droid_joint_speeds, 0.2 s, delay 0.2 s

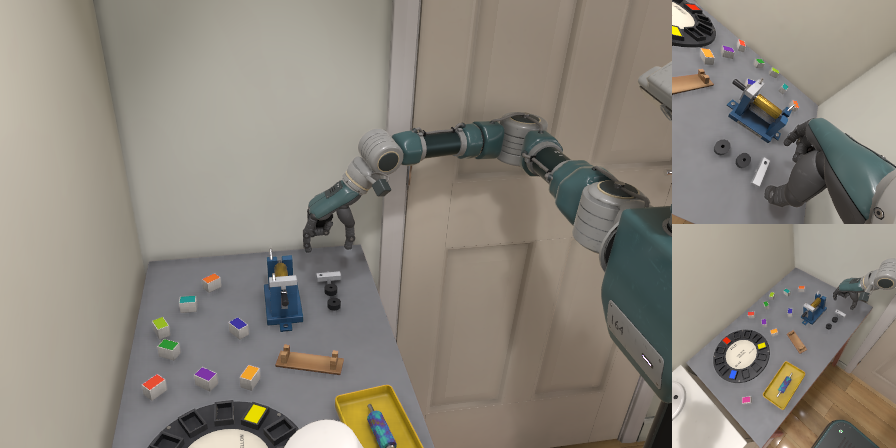R joints 91 92 -89 107 81 -57 17, 488 -430 954, 0 0 -100, 100 2 0, 45, tips 15 6 124, 14 87 126, 6 44 74, -10 40 65, -22 39 60. Torso joints 635. Base. Camera 618 596 1610, -12 -85 -50, -99 14 1

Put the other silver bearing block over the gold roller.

[-0.08, -0.01, -0.06, -0.01, -0.06, 0.13, 0.04, 0.53, 0.000, 0.000, 0.000, 0.000, 0.000, 0.000, 0.000, 0.000, 0.000, 0.000, 0.000, 0.000, 0.000, 0.000, 0.000, 0.000, 0.000, 0.000, 0.00]
